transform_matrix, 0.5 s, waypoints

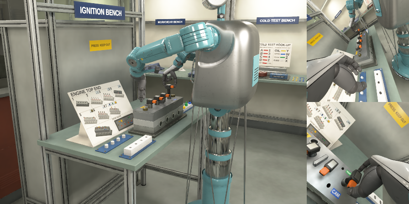R 371 -130 222, -9 -2 -100, 100 0 -9, 33, tips 15 13 125, 15 78 125, 6 44 63. L 270 397 265, 0 0 -100, -50 87 0, 32, tips 16 -23 124, 24 -70 125, 6 -70 125. Base. Camera -383 1492 572, 46 -85 -25, -88 -47 0
right matrix: -0.001 0.996 -0.086 0.371 1.000 0.000 -0.016 -0.130 -0.016 -0.086 -0.996 0.222; gripper: 0.033; thumb: 0.015 0.013 0.125; index: 0.015 0.078 0.125; middle: 0.006 0.044 0.063
left matrix: -0.867 -0.498 -0.002 0.270 -0.498 0.867 -0.005 0.397 0.004 -0.003 -1.000 0.265; gripper: 0.032; thumb: 0.016 -0.023 0.124; index: 0.024 -0.070 0.125; middle: 0.006 -0.070 0.125
base: 0.000 0.000 0.000

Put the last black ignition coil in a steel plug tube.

right matrix: 0.000 0.999 -0.053 0.368 1.000 -0.001 -0.019 -0.130 -0.019 -0.053 -0.998 0.216; gripper: 0.019; thumb: 0.016 0.030 0.122; index: 0.017 0.062 0.123
left matrix: -0.869 -0.494 -0.001 0.270 -0.494 0.869 0.000 0.397 0.001 0.001 -1.000 0.264; gripper: 0.033; thumb: 0.016 -0.024 0.124; middle: 0.006 -0.071 0.125
